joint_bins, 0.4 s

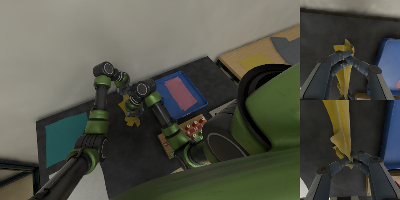R joints -9 -2 119 41 -105 114, 424 -99 93, 0 0 -100, 0 -100 0, 0, tips 0 -4 141, 12 6 144, -12 7 144. L joints -26 31 75 35 -86 120, 591 -98 102, 0 0 -100, 0 -100 0, 0, tips 0 -1 139, 12 -6 144, -12 -3 143. Torso joints 691. Base. Camera 94 -30 821, 45 -22 -86, -43 -90 0

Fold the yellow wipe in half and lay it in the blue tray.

121 129 128 126 131 133 0 128 128 128 128 128 128 128 128 128 133 125 135 129 123 126 0 128 128 128 128 128 128 128 128 128 128 128 128 128
